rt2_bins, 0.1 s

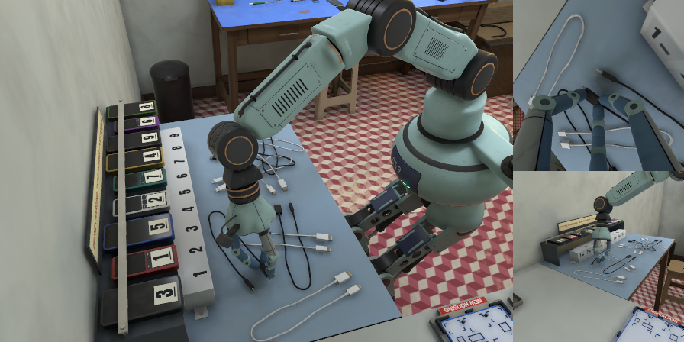R 546 285 33, -12 33 -94, 32 -88 -35, 17, tips 0 -29 147, 9 5 147, -9 5 147. Base. Camera 666 722 672, -18 -73 -66, -97 25 0

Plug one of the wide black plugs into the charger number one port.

0 128 128 128 141 133 126 233 128 129 128 128 128 128 128 128 128 128 128 128
